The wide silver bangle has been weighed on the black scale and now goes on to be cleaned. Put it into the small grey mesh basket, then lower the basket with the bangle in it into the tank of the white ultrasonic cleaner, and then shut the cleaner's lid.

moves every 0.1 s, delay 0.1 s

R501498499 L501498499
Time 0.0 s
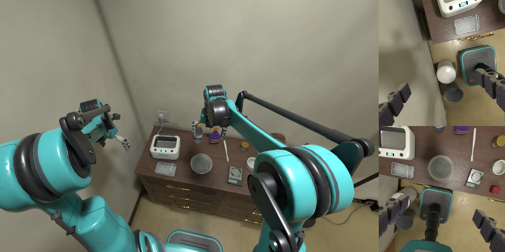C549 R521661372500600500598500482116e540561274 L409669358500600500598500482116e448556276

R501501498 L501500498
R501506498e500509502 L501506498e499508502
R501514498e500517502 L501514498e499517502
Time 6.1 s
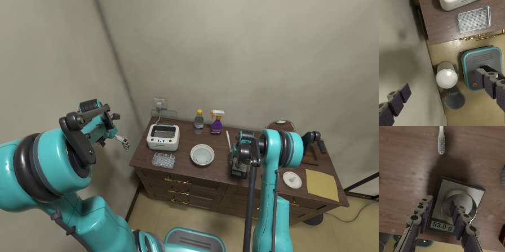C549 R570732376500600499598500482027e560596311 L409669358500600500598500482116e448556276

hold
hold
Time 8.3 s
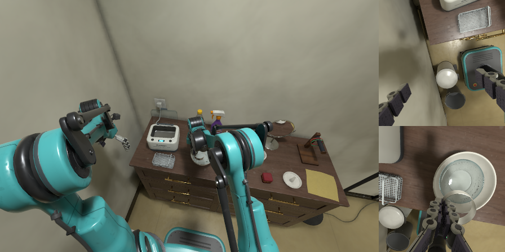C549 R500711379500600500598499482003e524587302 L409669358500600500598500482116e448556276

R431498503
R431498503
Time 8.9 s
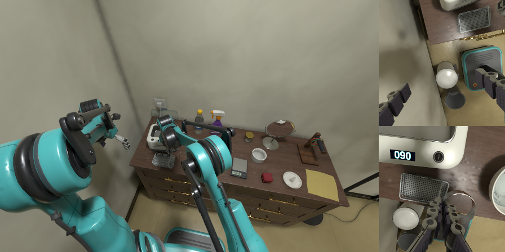C549 R461712381501600500598499482003e508598303 L409669358500600500598500482116e449556276

R457520502
R473520501
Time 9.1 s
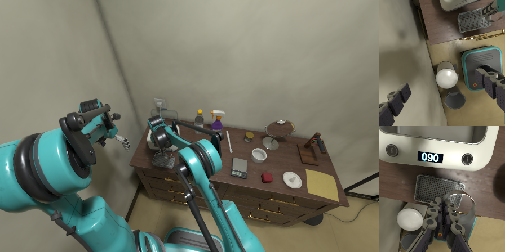C549 R452715381501600500598499482003e503604303 L410669358500600500598500482116e449556276

R487514499
R496506499
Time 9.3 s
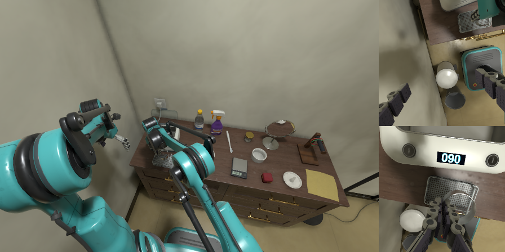C549 R449719381501600500598499482003e502608304 L410669358500600500598500482116e449556276

hold
hold
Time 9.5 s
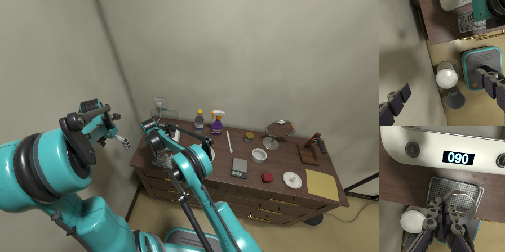C549 R449719381500600500598500482003e501608304 L410669358500600500598500482116e449556276

hold
R501506500
R501515500
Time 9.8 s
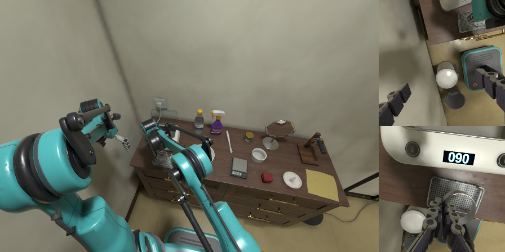C549 R449720381501600500598500482003e501608304 L410669358500600500598500482116e449556276

R501525500
R501531500500500501500
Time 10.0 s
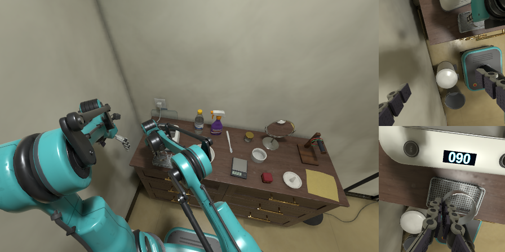C549 R449724381501600500598500482003e501611305 L410669358500600500598500482116e449556276

R501530500
R501527499
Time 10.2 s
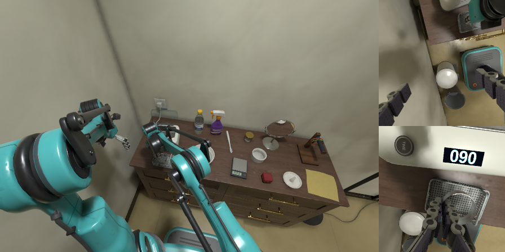C549 R449728381500600500598500482003e500615306 L410669358500600500598500482116e449556276

R500520499
R500515499
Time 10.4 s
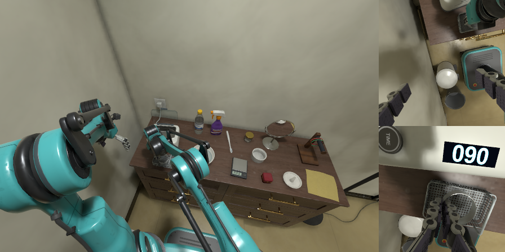C549 R449734382500600500598500482003e500619307 L410669358500600500598500482116e449556276

R500508499
hold
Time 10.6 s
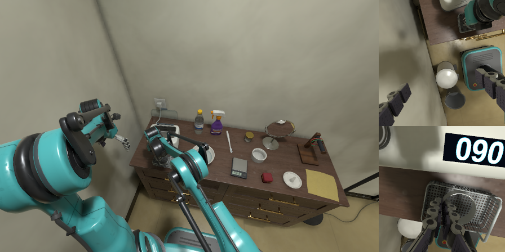C549 R449736382500600500598500482003e499620307 L410669358500600500598500482116e449556276

hold
R501498499500500500500
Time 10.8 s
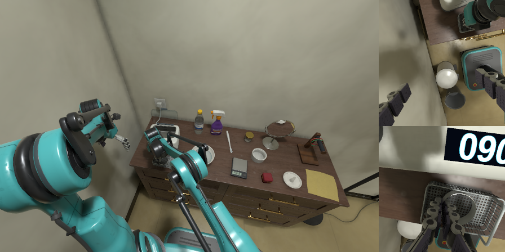C549 R449736382500600500598500482003e499621307 L410669358500600500598500482116e449556276

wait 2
R501498499500500500510
hold
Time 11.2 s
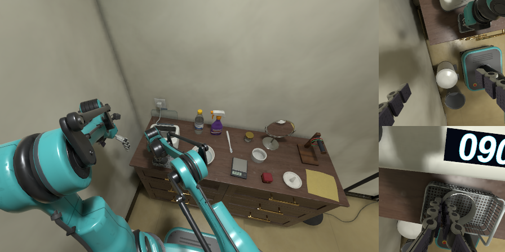C549 R449736382500600500598500482006e499621307 L410669358500600500598500482116e449556276

hold
hold
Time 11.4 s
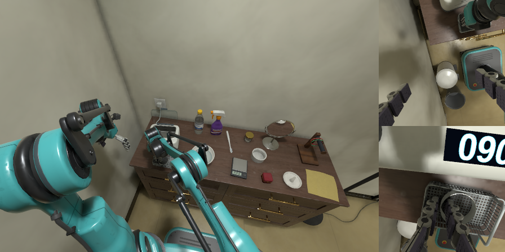C549 R449736382500600500598500482016e499621307 L410669358500600500598500482116e449556276

R501493499
R501484499
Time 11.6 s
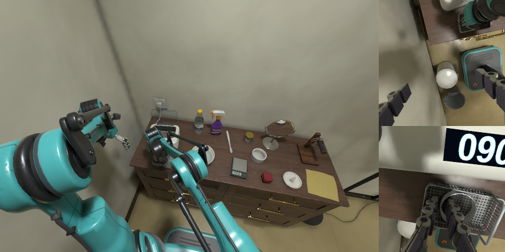C549 R449736382500600500598500482016e499621307 L410669358500600500598500482116e449556276

R501469499
R501454498
